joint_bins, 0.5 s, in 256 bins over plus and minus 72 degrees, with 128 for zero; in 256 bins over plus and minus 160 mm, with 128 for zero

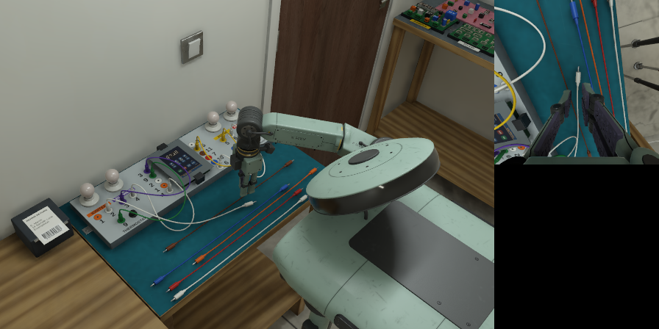R joints 87 110 -69 122 -61 96 146, 570 -121 950, 1 1 -100, -96 27 -1, 18. Torso joints 584. Base. Camera -166 676 2112, 48 -52 -70, -70 -71 5

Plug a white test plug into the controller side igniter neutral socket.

129 126 123 132 123 125 131 38 128 128 128 128
